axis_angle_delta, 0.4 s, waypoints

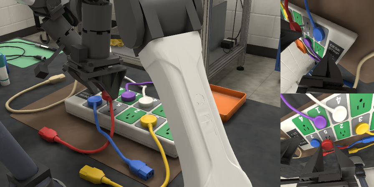R 277 89 85, -14 6 -99, -18 -98 -4, 34. L 309 180 50, 26 -55 -80, 0 82 -57, 0. Camera -189 -368 419, 69 55 -47, 61 -79 -4

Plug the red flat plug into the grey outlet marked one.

right position: 0.3 0.7 1.4; rotation: 0.70 -0.72 -0.01 2.8; gripper: 2.4
left position: 0.0 0.0 0.0; rotation: 0.97 -0.18 0.14 0.1
